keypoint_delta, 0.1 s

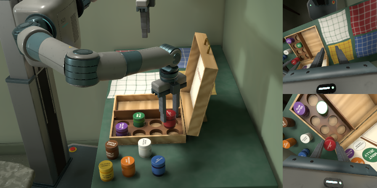R 64 835 1183, 0 100 0, 83 0 56, 48. L -14 643 1560, 0 100 -1, 19 1 98, 47. Base. Camera 1751, -3 52 85, 100 5 0

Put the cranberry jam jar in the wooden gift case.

R512515516506499503495499496 L500500501500500499500500499 B500500500
